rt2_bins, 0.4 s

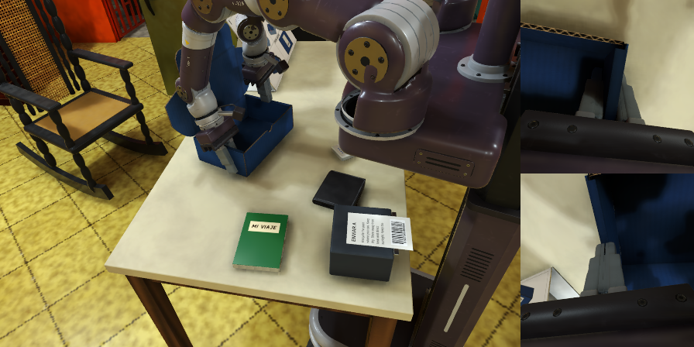R 461 -112 89, 0 -18 -98, 3 98 -18, 0. L 424 122 23, -40 5 -92, 4 100 3, 15. Base. Camera -72 679 634, 45 -60 -66, -85 -52 -11

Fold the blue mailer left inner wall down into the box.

0 128 128 128 128 128 128 241 127 128 128 129 127 128 146 128 128 128
